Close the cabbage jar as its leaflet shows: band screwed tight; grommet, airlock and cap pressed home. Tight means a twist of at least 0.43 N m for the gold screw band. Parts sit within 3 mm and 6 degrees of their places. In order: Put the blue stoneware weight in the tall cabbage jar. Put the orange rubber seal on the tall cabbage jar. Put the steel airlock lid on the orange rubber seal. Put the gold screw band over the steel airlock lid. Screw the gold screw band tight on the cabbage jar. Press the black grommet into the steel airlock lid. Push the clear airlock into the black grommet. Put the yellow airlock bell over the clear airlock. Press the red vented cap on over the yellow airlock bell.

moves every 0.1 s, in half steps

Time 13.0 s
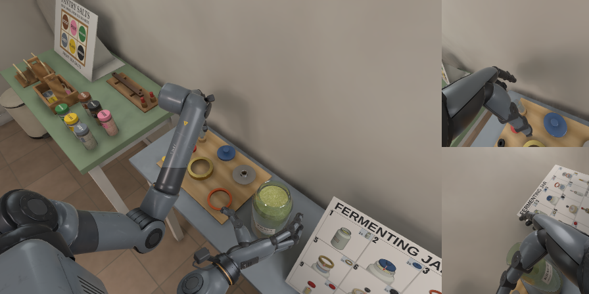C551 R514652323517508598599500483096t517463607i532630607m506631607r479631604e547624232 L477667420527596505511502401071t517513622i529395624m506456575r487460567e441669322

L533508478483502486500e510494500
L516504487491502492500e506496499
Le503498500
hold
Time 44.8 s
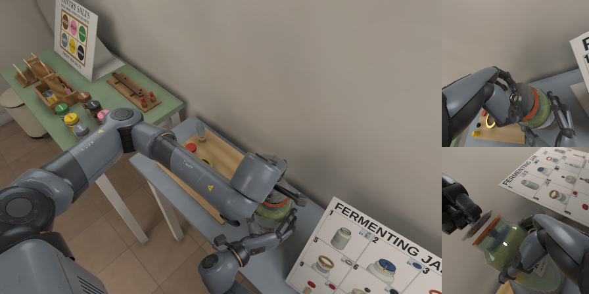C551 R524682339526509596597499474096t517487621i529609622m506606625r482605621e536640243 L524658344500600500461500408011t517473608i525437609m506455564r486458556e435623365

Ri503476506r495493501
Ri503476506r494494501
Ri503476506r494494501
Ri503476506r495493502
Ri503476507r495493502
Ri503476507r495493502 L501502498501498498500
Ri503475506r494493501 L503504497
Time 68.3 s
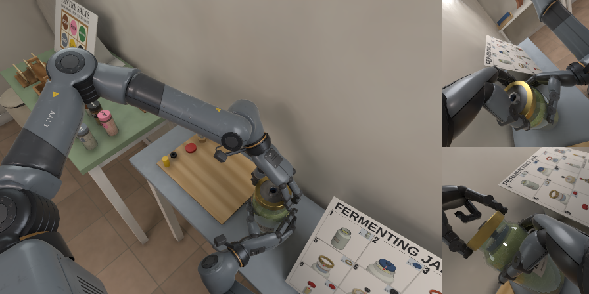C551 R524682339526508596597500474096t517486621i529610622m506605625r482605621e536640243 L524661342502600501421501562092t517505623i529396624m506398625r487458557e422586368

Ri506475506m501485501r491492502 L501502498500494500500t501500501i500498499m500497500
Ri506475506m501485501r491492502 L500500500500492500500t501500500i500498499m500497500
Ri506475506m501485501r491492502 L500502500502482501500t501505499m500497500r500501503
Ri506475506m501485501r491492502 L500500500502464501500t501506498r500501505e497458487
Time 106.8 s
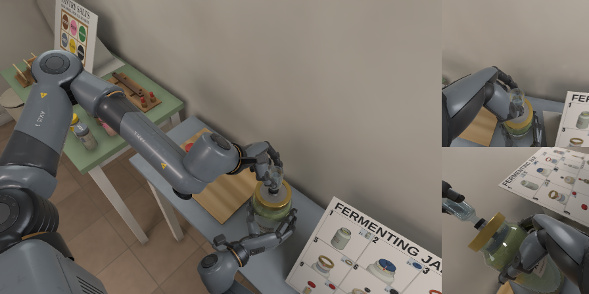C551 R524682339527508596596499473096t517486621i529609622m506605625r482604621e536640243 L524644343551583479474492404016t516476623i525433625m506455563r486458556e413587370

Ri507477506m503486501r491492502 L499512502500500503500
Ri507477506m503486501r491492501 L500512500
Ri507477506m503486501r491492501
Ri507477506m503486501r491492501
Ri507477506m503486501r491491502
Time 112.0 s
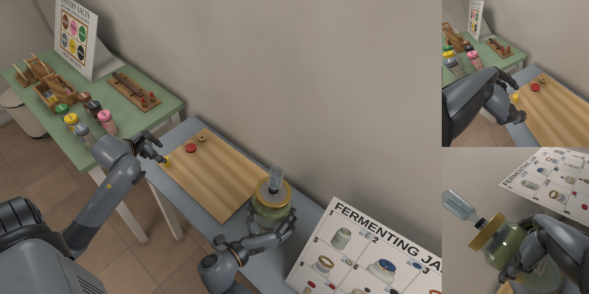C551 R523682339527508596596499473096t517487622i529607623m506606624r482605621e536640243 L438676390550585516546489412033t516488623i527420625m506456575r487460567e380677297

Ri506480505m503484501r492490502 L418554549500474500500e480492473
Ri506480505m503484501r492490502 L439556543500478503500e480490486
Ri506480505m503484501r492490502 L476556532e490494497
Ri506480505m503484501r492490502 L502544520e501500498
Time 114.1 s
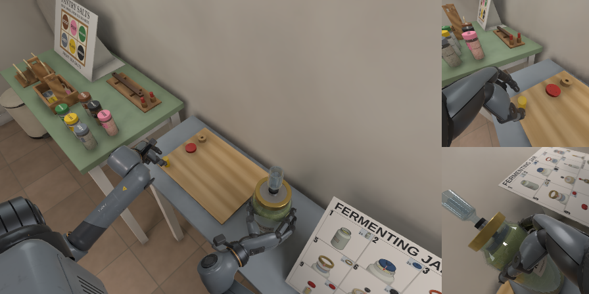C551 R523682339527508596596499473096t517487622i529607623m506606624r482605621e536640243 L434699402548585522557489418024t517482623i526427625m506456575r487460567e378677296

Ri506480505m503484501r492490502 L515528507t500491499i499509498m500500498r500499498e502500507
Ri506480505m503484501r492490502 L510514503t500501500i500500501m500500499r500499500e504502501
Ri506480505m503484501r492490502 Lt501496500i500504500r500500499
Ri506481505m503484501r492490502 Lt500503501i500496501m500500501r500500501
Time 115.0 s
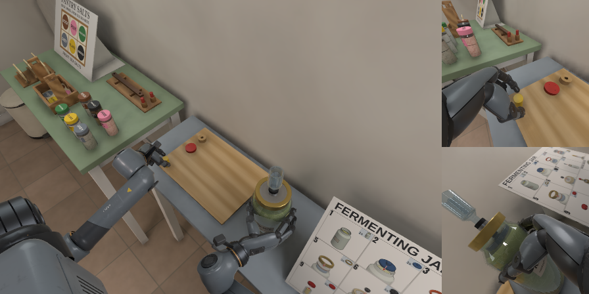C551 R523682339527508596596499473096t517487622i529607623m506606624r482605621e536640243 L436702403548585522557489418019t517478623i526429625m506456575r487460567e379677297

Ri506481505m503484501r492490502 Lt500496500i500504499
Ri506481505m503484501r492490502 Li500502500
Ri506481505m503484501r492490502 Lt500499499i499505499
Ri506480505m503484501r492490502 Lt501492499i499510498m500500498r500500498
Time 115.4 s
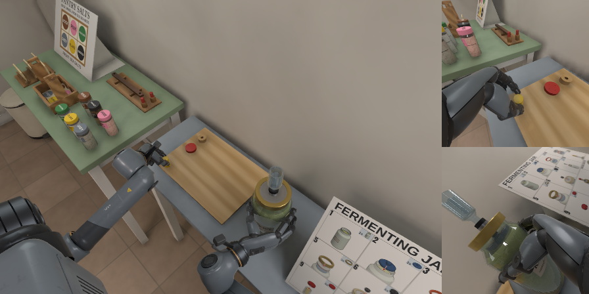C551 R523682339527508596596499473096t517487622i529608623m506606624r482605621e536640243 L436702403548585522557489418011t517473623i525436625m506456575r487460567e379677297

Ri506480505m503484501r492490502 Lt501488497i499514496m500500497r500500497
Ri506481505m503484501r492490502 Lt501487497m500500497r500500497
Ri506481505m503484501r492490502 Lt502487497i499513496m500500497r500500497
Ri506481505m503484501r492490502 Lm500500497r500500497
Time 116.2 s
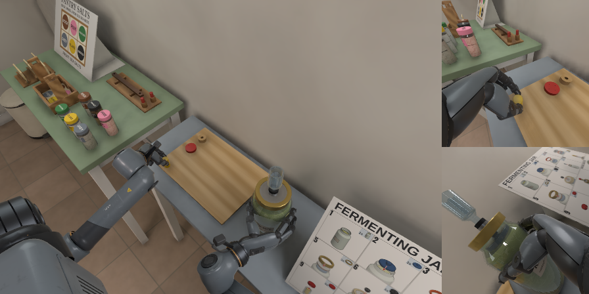C551 R523682339527508596596499473096t517487622i529608623m506606624r482605621e536640243 L436702403548585522557489418008t515472623i525439625m506456568r487459560e379677297

Rt500531503i506481505m503484501r492490502 L500486500
Ri506481505m503484501r492490502 L501472498t504487497m500500497
Ri506481505m503484501r492490502 L505458497m500499498r500499499
Ri505481505m503483501r492490502 L519444487500504500500
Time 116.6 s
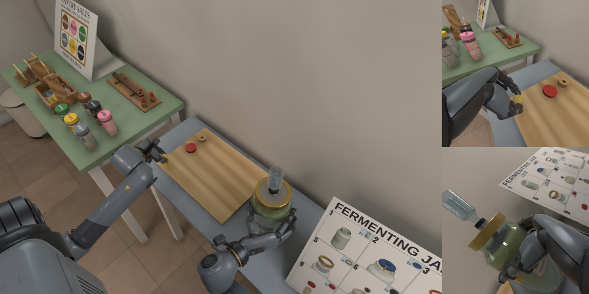C551 R523682339527508596596499473096t517487622i529608623m506606624r482605621e536640243 L436696402548585522557489418008t516472623i525439625m506456564r487458557e379677298

Ri505481505m503483501r492490502 L541430472500512500500e503500521
Ri505481505m503483501r492490502 L560420462500520500500e506500531
Ri505481505m503484501r492490502 L570418454500522500500e515504536
Ri505481505m503484501r492490502 L575418450500524500500e525506542
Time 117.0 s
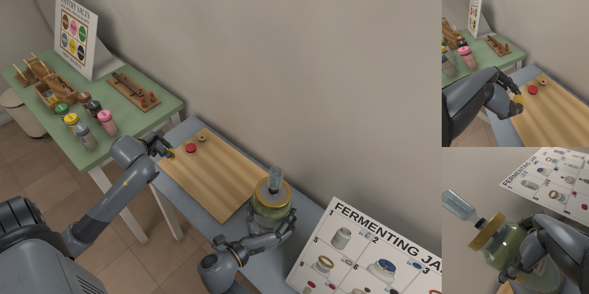C551 R523682339527508596596499473096t517487622i529608623m506606624r482605621e536640243 L448680395551585517546489412008t516472623i525439625m506455564r486458557e381677304

Ri505481505m503483501r492490502 L576418449498524499500e536504551
Ri505481505m503483501r492490502 L576418449498524499500e545502558
Ri505481505m503483501r492490502 L576418449500524500500e556500562
Ri505481505m503483501r492490502 L578420450500524500500e566496565
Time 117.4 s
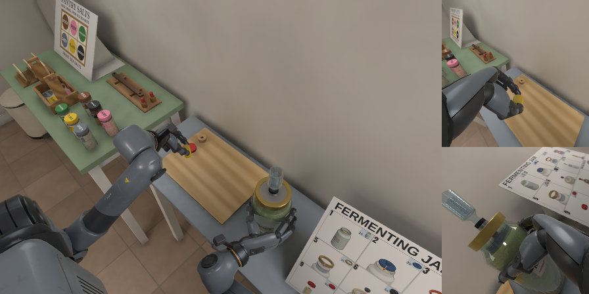C551 R523682339527508596596499473096t517487622i529608623m506606624r482605621e536640243 L465662383553584507530489405008t516472623i525439625m506455564r486458557e390678315

Ri505481505m503483501r492490502 L579420449499526502500e576490568
Ri505481505m503483501r492490502 L580420447499528502500e584484565
Rt499531503i505481505m503483501r493490502 L580424447500528500500e589478558
Ri505481505m503483501r493490502 L575432450498526499500e558462577
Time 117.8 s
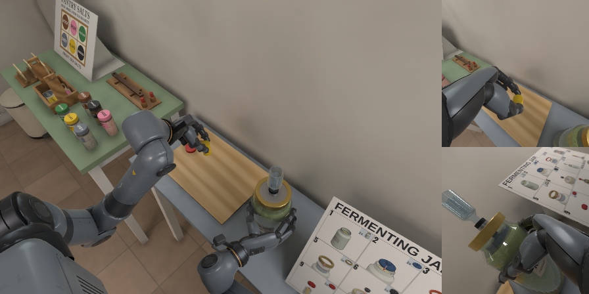C551 R523682339527508596596499473096t517487622i529608623m506606624r482605621e536640243 L482645372553585497511490401008t516472623i525439625m506455564r486458557e408674330

Ri505481505m503483501r493490502 L564446457498520499500e510438601
Ri505481505m503483501r493490502 L552456465500516500500e490428600
Ri505481505m503483501r493490502 L549460466498514499500e504428583
Ri505481505m503483501r493490502 L567456454498514499500e531424572
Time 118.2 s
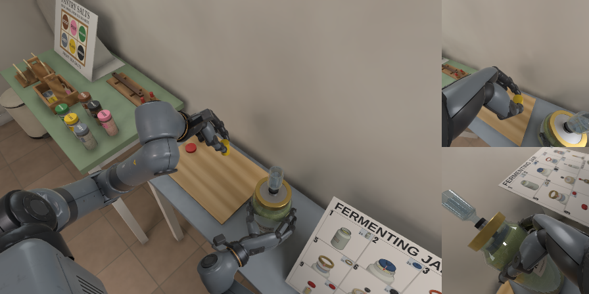C551 R523682339527508596596499473096t517487622i529608623m506606624r482605621e536640243 L494635363552585490498490401008t516472623i525439625m506455564r486458557e410660350

Ri505481505m503483501r493489502 L586452444498518499500e556418562
Ri505481505m503483501r493489502 L592456439498520499500e558410556
Ri505481505m503483501r493490502 L591466437498522499500e550406549
Ri505481505m503483501r493490502 L579478446498520499500e536416538
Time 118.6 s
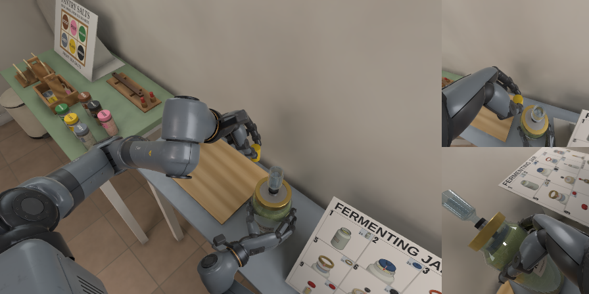C551 R523682339527508596596499473096t517487622i529608623m506606624r482605621e536640243 L513625350550585483484490402008t516472623i525439625m506455564r486458557e422641363

Ri505481505m503483501r493490502 L563490459498518499500e533448517
Ri505481505m503483501r493490502 L542510475e519486502
Ri505481505m503483501r493489502 L523524485
Ri505481505m503483501r493489502 L508518494t503489497i499511496r500499500
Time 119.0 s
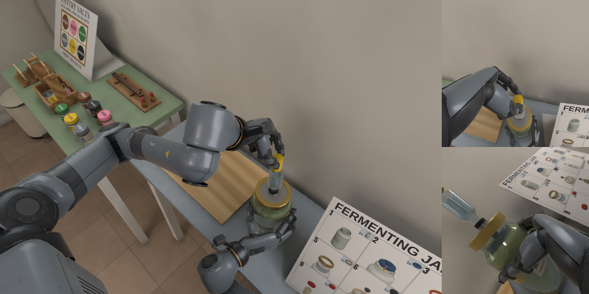C551 R524682339527508596596499473096t517487622i529608623m506606624r482605621e536640243 L523626344548585479477490403008t516472623i525439625m506455564r486458557e427634364

Ri505481505m503483501r493489502 L503508497t502493499i499507498
Ri505481505m503483501r493490502 Lt502495499i499505498r500500501
Ri505481505m503483501r493489502 Lm500500501
Ri505481505m503483501r493489502 L502500501m500500502r500501501
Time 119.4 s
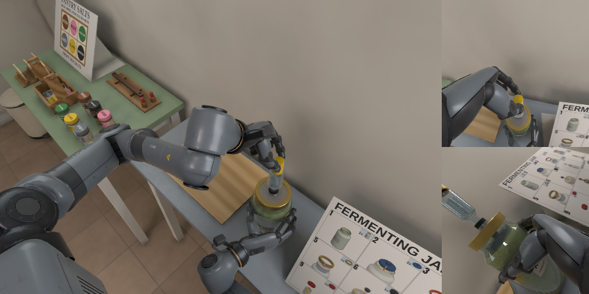C551 R524682339527508596596499473096t517487622i529608623m506606624r482605621e536640243 L523627343549585479477489403009t517472624i525438625m506455564r486457557e427635364

Ri505481505m503483501r493489502 L500502503
Ri505481505m503483501r493489502 L502504504
Ri505481505m503483501r493489502 L502506501
Ri505481505m503483501r493489502 L500510500
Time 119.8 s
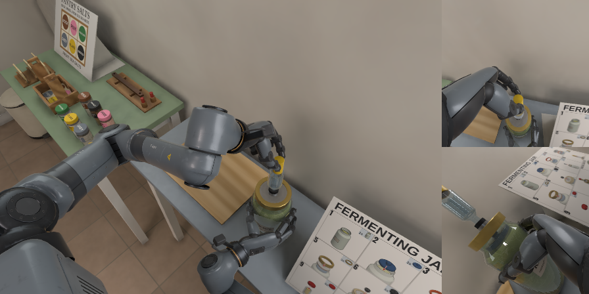C551 R524682339527508596596499473096t517487622i529608623m506606624r482605621e536640243 L523628344549585479477489403009t517472624i525438625m506455565r487458558e426635364

Ri505481505m503483501r493489502 L500510500
Ri505481505m503483501r493489502 L500510500
Ri505481505m503483501r493489502 L501510498
Ri505481505m503483501r493489502 L501510498
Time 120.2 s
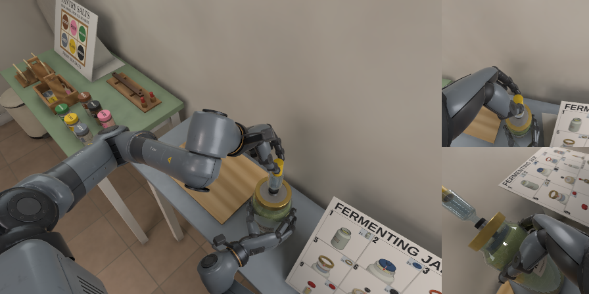C551 R524682339527508596596499473096t517487622i529608623m506606624r482605621e536640243 L523631344549585479477489403009t517472624i525438625m506455565r487458558e425636364

Ri505481505m503483501r493489502 L500510500
Ri505481505m503483501r493489502 L500510500
Ri505481505m503483501r493489502 L500510500
Ri505481505m503483501r493489502 L501512498
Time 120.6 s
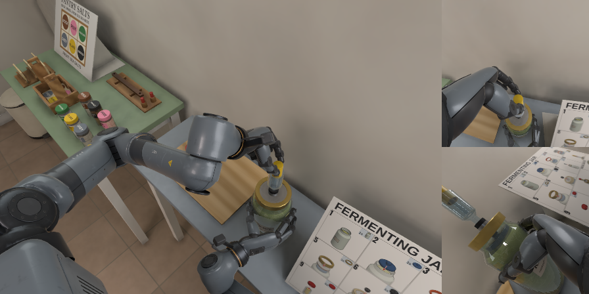C551 R524682339527508596596499473096t517487622i529607623m506606624r482605621e536640243 L523633344549585479477489403009t517472624i525438625m506455565r487458558e424637364

Ri505481505m503483501r493489502 L501510498
Ri505481505m503483501r493489502 L500510500
Ri505481505m503483501r493489502 L500510500
Ri505481505m503483501r493489502 L500510500
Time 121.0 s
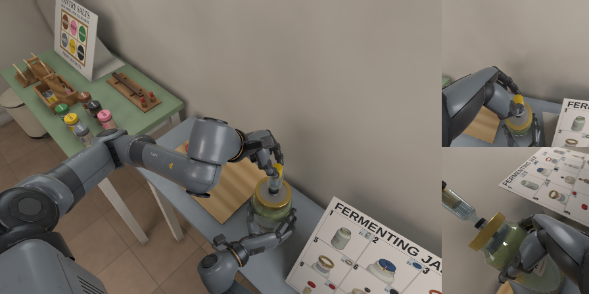C551 R524682339527508596596499473096t517487622i529608623m506606624r482605621e536640243 L523635344549585479477489403009t517472624i525438625m506455565r487458558e423638363

Ri505481505m503483501r493489502
Ri505481505m503483501r493489502
Ri505481505m503483501r493489502
Ri505481505m503483501r493489502
Ri505481505m503483501r493489502 Lt501495499i500504499r500500501
Ri505481505m503483501r493489502 Lt500498500i500501500r500500501
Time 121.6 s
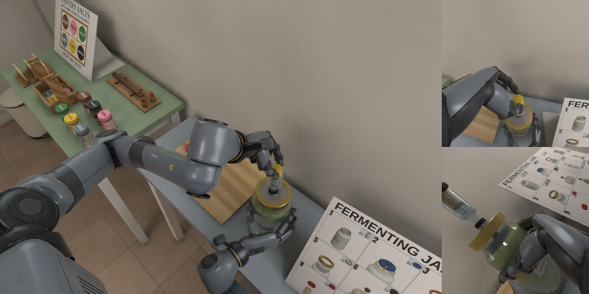C551 R524682339527508596596499473096t517487622i529607623m506606624r482605621e536640243 L523636344549585479477489403009t517472624i525438625m506455565r487458558e423639363

Ri505481505m503483501r493489502 Lt500501500i500499500r500500499
Ri505481505m503483501r493489502 Lt500501500i500499500r500500499
Ri505481505m503483501r493489502 Lt500502500i500499500
Ri505481505m503483501r493489502 Lt500503500i500498500
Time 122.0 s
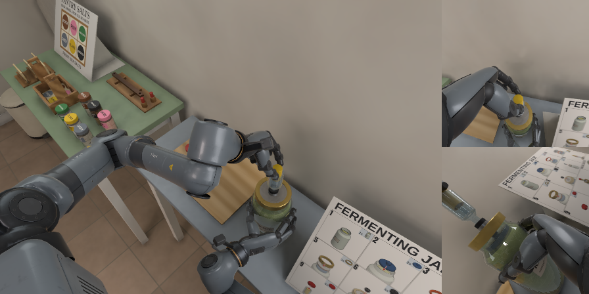C551 R524682339527508596596499473096t517487622i529607623m506606624r482605621e536640243 L523636344549585479477489403012t517474624i525436625m506455565r487458557e423639363

Ri505481505m503483501r493489502 Lt500505500i500494500m500500501r500500502
Ri505481505m503483501r493489502 Lt500506500i501492500m500501505r500501505
Ri505481505m503483501r493489502 Lt500504500m500501507r500501505
Ri505481505m503483501r493489502 Li500496500m500501506r500501505
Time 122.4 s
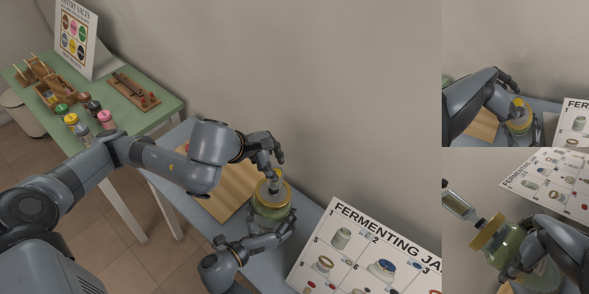C551 R524682339527508596596499473096t517487622i529607623m506606624r482605621e536640243 L523636344549585479477489403020t517479624i526430625m506456569r487459561e423639363

Ri505481504m503483501r493489502 Lm500500504r500501504
Ri505481504m503483501r493489502 Lr500501503
Ri505482504m503483501r493489502 L501498498r500500502
Ri505482505m503483501r493489502 L501490498m500500501
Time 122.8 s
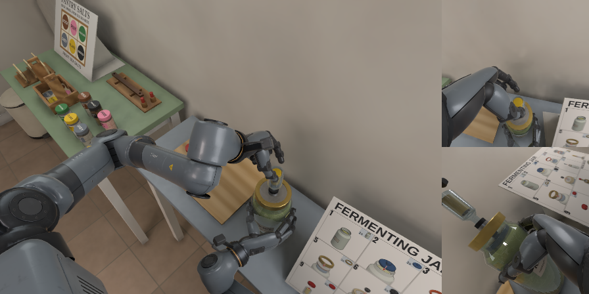C551 R523682339527508596596499473096t517487622i529607623m506606624r482605621e536640243 L523636344549585479477489403022t517480624i526427625m506456574r487460566e423639363

Ri505482505m503482501r493489502 L500480503502500501500
Ri505482505m503482501r493489502 L489478517503500503500
Ri505482504m503483501r493489502 L476484532503500505500
Ri505482504m503483501r493489502 L457514552504498511500e446492512
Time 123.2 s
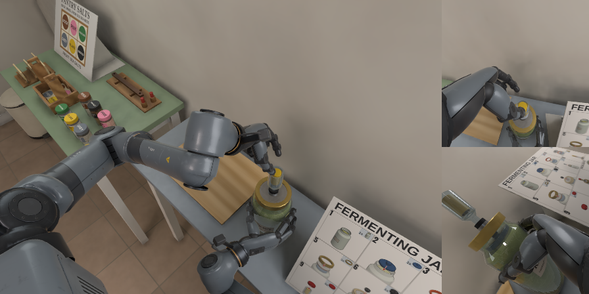C551 R524682339527508596596499473096t517487622i529607623m506606624r482605621e536640243 L521632347547586480477490403022t517480624i526427625m506456575r487460566e422637365

Ri505482504m503483501r493489502 L443544569504498514500
Ri505482504m503483501r493489502 L435560581506498515500
Ri505482505m503482501r493489502 L431564586507496516500
Ri505482505m503482501r493489502 L431564586507496516500
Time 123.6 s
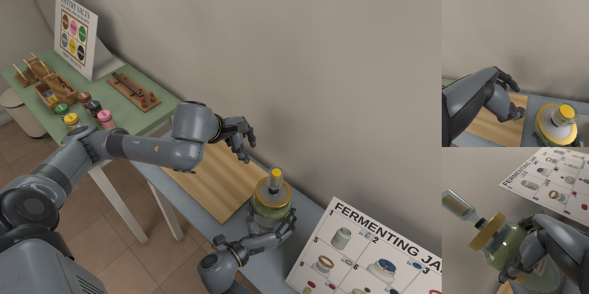C551 R523682339527508596596499473096t517487622i529607623m506606624r482605621e536640243 L506643364537592485480492402022t517480624i526427625m506456575r487460566e403637365

Ri505482505m503482501r493489502 L430564585506496518500
Ri505482504m503483501r493489502 L430564585506496518500e420480491
Ri505482505m503483501r493489502 L431566586507496516500
Ri505482504m503483501r493489502 L431566586507496516500
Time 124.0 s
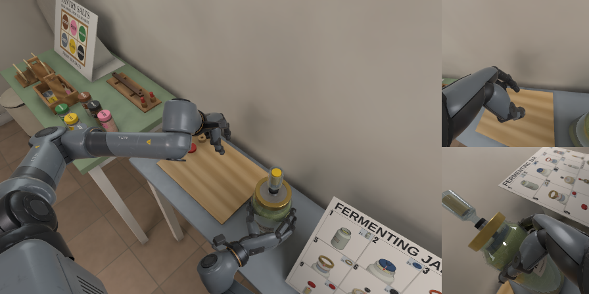C551 R523682339527508596596499473096t517487622i529607623m506606625r482605621e536640243 L491658383526596490483494402022t517480624i526427625m506456575r487460566e385634363

Ri505482505m503482501r493489502 L431564586507496516500
Ri505482504m503482501r493489502 L431564586507496516500
Ri505482505m503482501r493489502 L430566585509496518500
Ri505482504m503483501r493489502 L430566585509496518500e471482491
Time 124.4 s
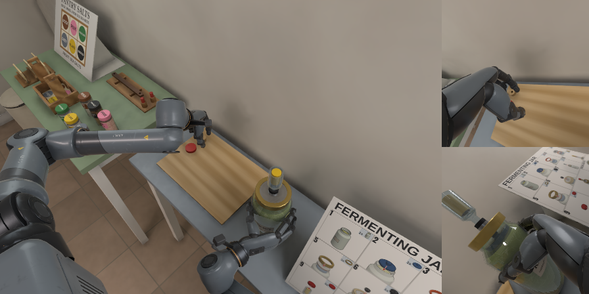C551 R523682339527508596596499473096t517487622i529607623m506606625r482605621e536640243 L475672402513599495486497401022t517480624i526427625m506456575r487460566e376631359

Ri505482505m503482501r493489502 L431566583507496516500
Rt498531502i505482504m503482501r493489502 L438566578507498516500
Ri505482505m503482501r493489502 L444568568506498515500
Ri505482505m503482501r493489502 L464566543505498509500
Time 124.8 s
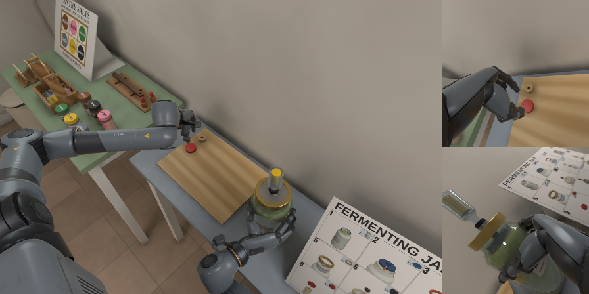C551 R523682339527508596596499473096t517488622i529607623m506606625r482605621e536640243 L460687419501600499488499401022t517480624i526427625m506456575r487460566e373630358

Ri504481505m503482501r493488503 L483558520
Ri505481505m503482501r493488503 L498534506
Ri505481505m503482501r493488503
Ri505481505m503482501r493489502 L503500497
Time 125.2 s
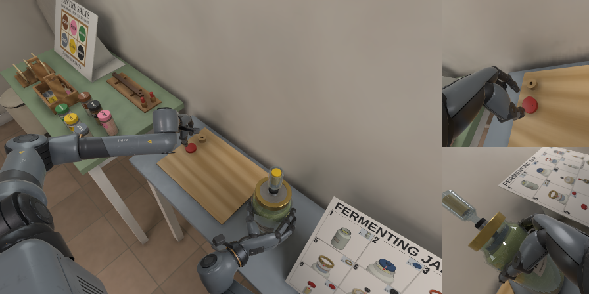C551 R523682339527508596596499473096t517488622i529608623m506606625r482605621e536640243 L458695423500600501489501401022t517480624i526427625m506456575r487460566e374634357

Ri504481505m503482501r493489502
Ri504481505m503482501r493489502
Ri504481505m503482501r493489502 Lt500503501i500495501
Ri504481505m503481501r493489502 Lt500513501i501485502
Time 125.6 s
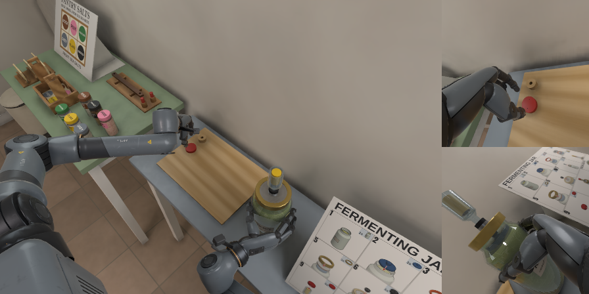C551 R523682339527508596596499473096t517488622i529608623m506606625r482605621e536640243 L458695422500600501489501401026t517483624i526424626m506456575r487460566e374634357

Ri504481505m503481501r493489502 Lt500524500i502475500
Ri504481505m503482501r493489502 Lt500527498i502476498
Ri504481505m503482501r493489502 Lt501519497i502484497
Ri504481505m503481501r493489503
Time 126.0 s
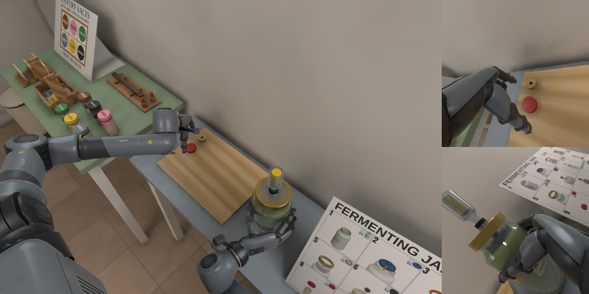C551 R523682339527508596596499473096t517488622i529608623m506606625r482605621e536640243 L458695422500600501489501401068t517511622i529396624m506456575r487460566e374634357

Ri504481505m503481501r493489503 Lt500504499
Ri504481505m503481501r493489502
Ri504481505m503481501r493490502 L502502501t500498501i500506501
Ri504481505m503481501r493490502 L503510500t500492502i499512501
Ri504481505m503481501r493489502 L501518498t500489502i499514499
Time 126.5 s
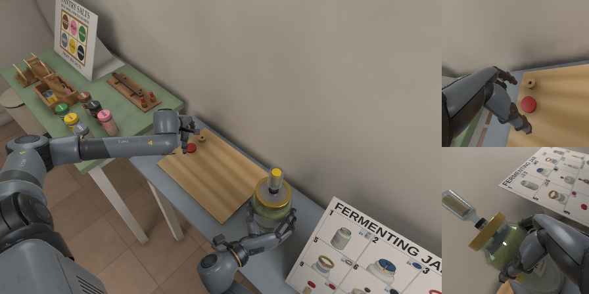C551 R523682339527508596596499473096t517488622i529608623m506606625r482605621e536640243 L458696422500600501489501401060t517508623i528405625m506456575r487460566e374634357

Ri504481505m503481501r493489502 L501522498498500499500t500489501i499512495
Ri504481505m503481501r493489502 L500524500t500490497i500510491
Ri504481505m503481501r493489502 L501524498t500490492i500505493
Ri504481505m503481501r493489502 L501524498499498502500t500491491i500501498
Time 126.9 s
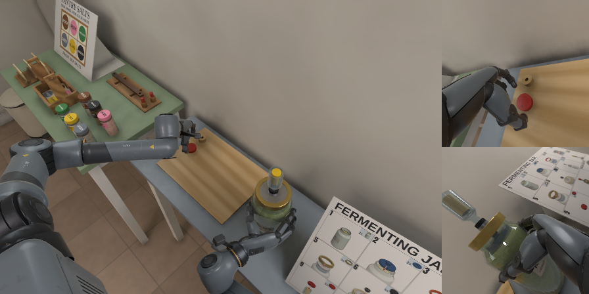C551 R523682339527508596596499473096t517488622i529608623m506606625r482605621e536640243 L458701422500600500489500401039t517493619i527417616m506456575r487460566e375637356

Rt499530502i504481505m503481501r493489502 L503522500t500495501i500504498m500500499r500500499
Ri504481505m503481501r493489502 L503522500500500500500t499502502i500501498m500500501r500500501
Ri504481505m503481501r493489502 L501524498t500499496m500500501e503504500
Ri504481505m503481501r493489502 L498524499t500497497i500500501m500500499r500500499
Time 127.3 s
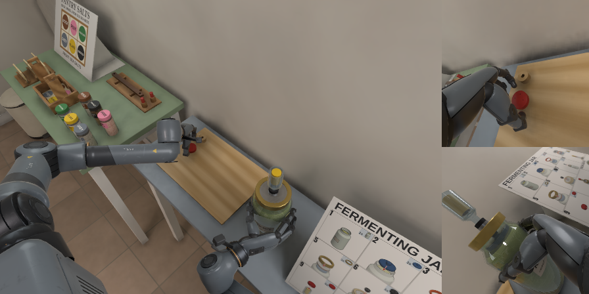C551 R523682339527508596596499473096t517488622i529608623m506606625r482605621e536640243 L458707422500600500490499401036t517490616i527419615m506456575r487460567e376639356

Ri504481505m503481501r493489502 L500522500t500501497i500499499m500500499r500500499
Ri504481505m503481501r493489502 L501522498t500501500i500502499
Ri504481505m503481501r493489503 L501512498t500496500i500505499m500500499r500500499
Ri504481505m503481501r493489503 L500510497t500500498i500499500m500500501r500500501
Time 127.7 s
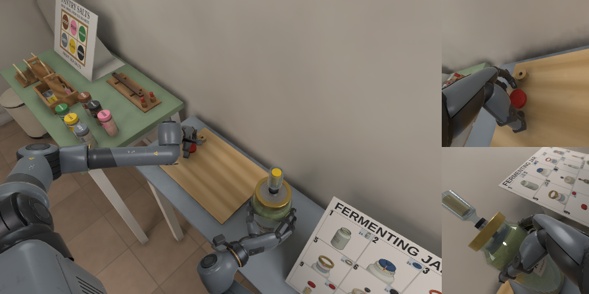C551 R523682339527508596596499473096t517488622i529608623m506606625r482605621e536640243 L458709422500600499490499401034t516489615i527422614m506456574r487460566e377641356

Ri504481505m503481501r493489502
Ri504481505m503481501r493490502 Lt501500497
Ri504481505m503481501r493490502 Lt501497496i500501497
Ri504481505m503481501r493489502 Lt501491494i500506495
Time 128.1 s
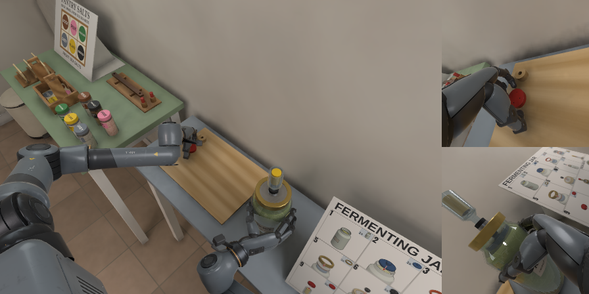C551 R523682339527508596596499473096t517488622i529608623m506606625r482605621e536640243 L458710422500600500490500401034t517489611i527420613m506456575r487460567e377641356

Ri504481505m503481501r493489502 L500502500t500487496i499511496
Ri504481505m503481501r493489502 Lt500489498i499510498
Ri504481505m503481501r493489502 Lt500500499i500501500
Ri504481505m503481501r493489502 Lt501498499i500503498m500500499r500500499
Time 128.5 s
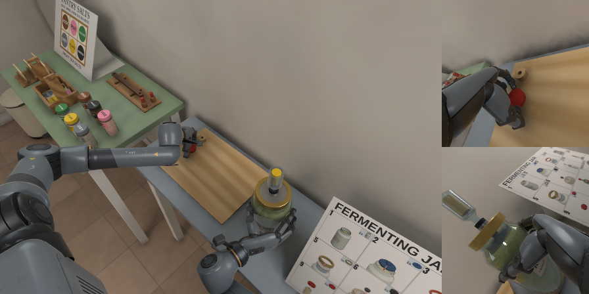C551 R523682339527508596596499473096t517488622i529608623m506606625r482605621e536640243 L458710422500600500490500401024t517482608i526426610m506456575r487460567e377641356

Ri504481505m503481501r493489502 Lt501494499i499507497m500500497r500500497
Ri504481505m503481501r493489502 Lt501491498i499509496
Ri504481505m503481501r493489502 Lt501491498m500500497r500500497
Ri504481505m503481501r493489502 Lt501490498i499509497m500500497r500500497
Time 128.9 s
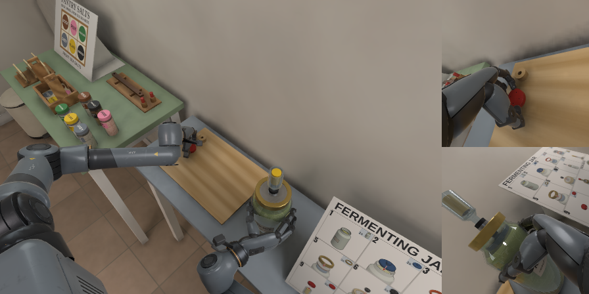C551 R523682339527508596596499473096t517488622i529608623m506606625r482605621e536640243 L458710422500600500490500401022t517481607i526428608m506456571r487459563e377641356

Ri504481505m503481501r493489502 Lm500500497r500500497
Ri504481505m503481501r493489502 Lm500500497r500500497
Ri504481505m503481501r493489503 Lm500500497r500500497
Ri504481505m503481501r493489503
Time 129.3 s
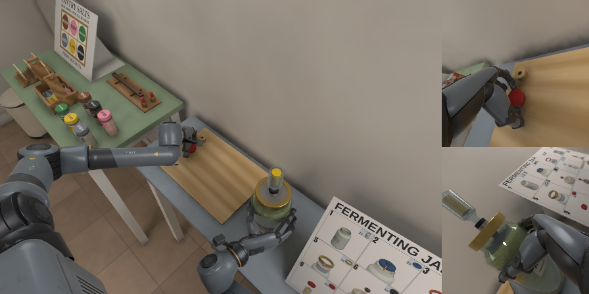C551 R523682339527508596596499473096t517488622i529608623m506606625r482605621e536640243 L458710422500600500490500401022t516480608i526428609m506456567r487459559e377641356

Ri504481505m503481501r493489502 Lm500500497r500499498
Ri504481505m503481501r493490502
Ri504481505m503481501r493490502
Ri504481505m503481501r493489502 Lm500499498r500499499
Ri504481505m503481501r493489502
Ri504481505m502481501r493489502 L500500500
